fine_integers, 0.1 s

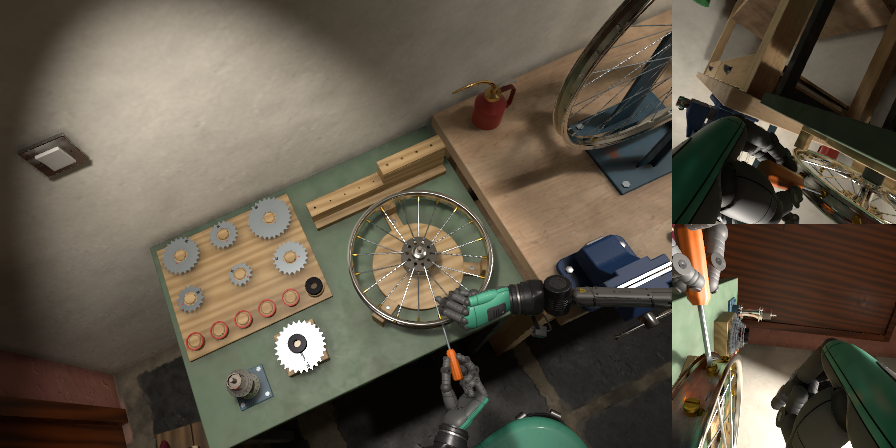R 554 -24 147, 83 37 -42, -25 92 31, 0, tips 21 44 80, 17 48 125, 6 44 75, -10 40 66, -23 39 60. L 446 18 58, 91 -36 19, 23 85 47, 11, tips 17 -32 124, 22 -59 125, 6 -57 125, -10 -43 56, -22 -42 50. Base. Camera 387 207 1181, 39 -13 -91, -54 -83 -11
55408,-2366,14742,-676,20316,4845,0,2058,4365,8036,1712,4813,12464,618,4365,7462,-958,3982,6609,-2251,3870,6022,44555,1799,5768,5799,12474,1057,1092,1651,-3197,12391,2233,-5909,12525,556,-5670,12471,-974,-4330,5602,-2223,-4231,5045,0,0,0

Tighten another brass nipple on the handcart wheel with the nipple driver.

55394,-2369,14753,-675,20315,4842,0,2060,4375,7986,1730,4810,12430,619,4365,7454,-968,4005,6666,-2250,3871,6014,44505,1747,5685,8466,11203,4578,0,1824,-5216,11642,2036,-4435,11923,558,-5015,12171,-981,-4337,5596,-2194,-4237,5039,-14,1,1
